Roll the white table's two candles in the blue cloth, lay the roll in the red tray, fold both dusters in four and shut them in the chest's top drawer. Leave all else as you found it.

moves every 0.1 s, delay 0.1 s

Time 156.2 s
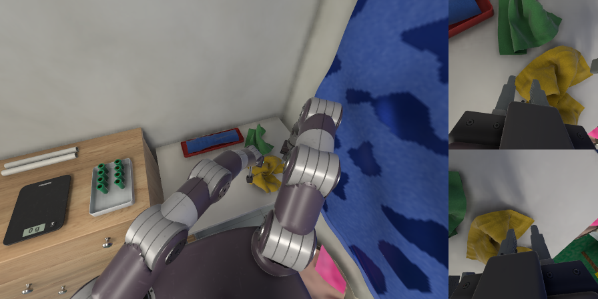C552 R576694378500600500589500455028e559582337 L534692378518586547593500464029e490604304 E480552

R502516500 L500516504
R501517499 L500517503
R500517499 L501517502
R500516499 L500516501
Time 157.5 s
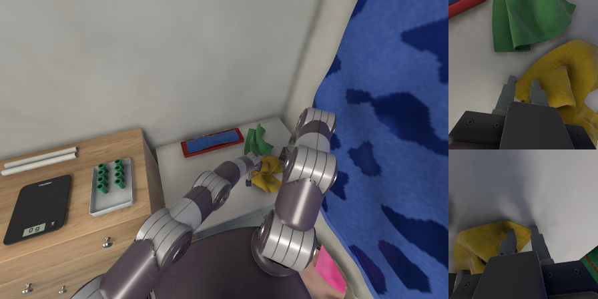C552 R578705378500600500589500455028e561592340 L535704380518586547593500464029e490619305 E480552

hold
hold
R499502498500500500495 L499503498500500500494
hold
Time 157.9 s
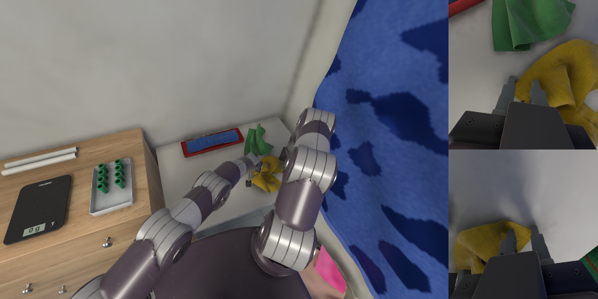C552 R578705378500600501589500455027e561592340 L535705380518586547593500464029e490619305 E480552

R499502499
hold
hold
R499502498499500500495 L499503498499500500495
R498502499
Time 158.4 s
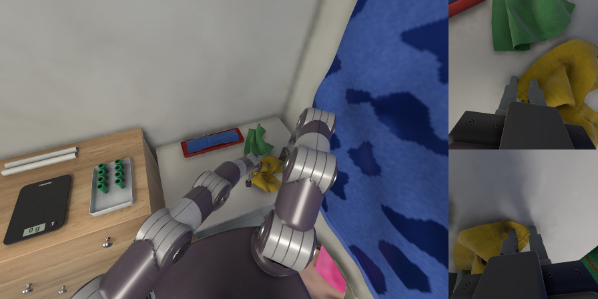C552 R577705378500600501589500454018e561592340 L535705380518586547593500464018e490619305 E480552

hold
L500503498
R499502498500500500495 L500503498500500500496
hold
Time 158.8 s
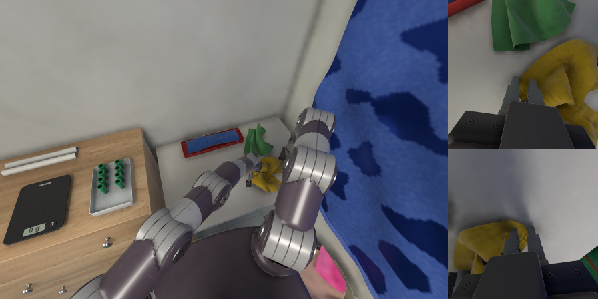C552 R577705378500600500589500454018e561592340 L535705380518586547593500464018e490619305 E480552

R499502498
R498502499500500500496 L499503498500500500496
hold
L499503497
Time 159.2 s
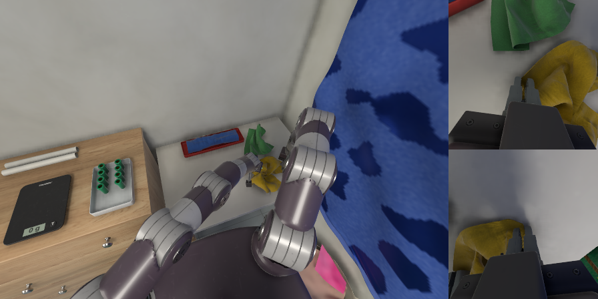C552 R577705378500600501589500455008e561592340 L535705380518586547593500464010e490619304 E480552

hold
L499503498
hold
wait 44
R499502498500500500497 L499503498499500500497
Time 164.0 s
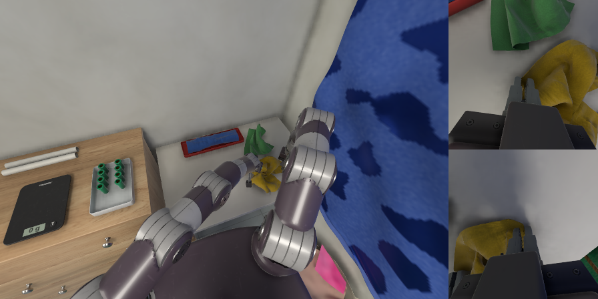C552 R577705378500600500589500455008e561592340 L535705379518586547593500464010e490618304 E480552

R498502499
R498502499500500500507 L499503498500500500500
hold
hold
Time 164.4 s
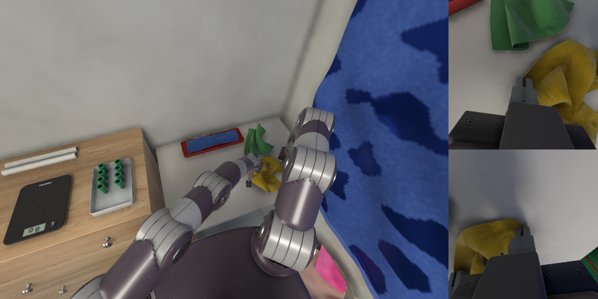C552 R577705378500600501589500455004e560592340 L535705379519586547593500464004e490618304 E480552

hold
R499502498499500500495 L499503498500500500495
hold
hold
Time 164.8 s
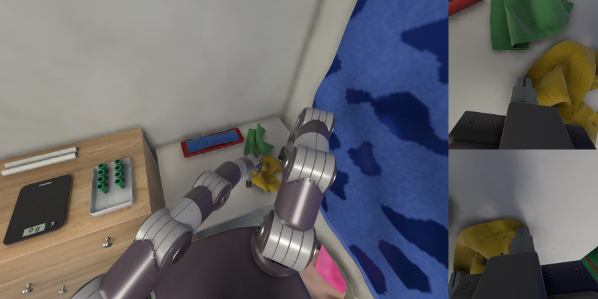C552 R577705378501600500589500455000e560592341 L535705379519586548593500464002e490618304 E480552

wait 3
R499501499 L499502498
R499496499 L499496498
R499490498 L499490498
R499485498 L499485499
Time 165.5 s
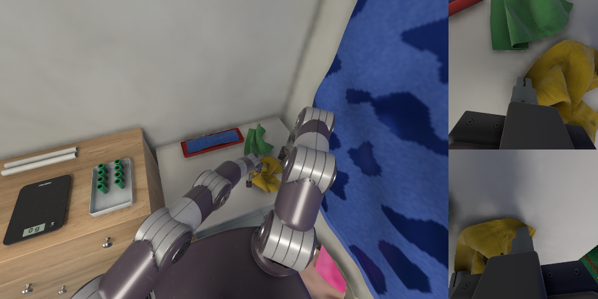C552 R576703378500600500589500455000e560590340 L535703379519586547593500463002e490615304 E480552

R499484499 L499484498
R499484499 L499484499
R500485499 L499486499
R500491499 L499492499
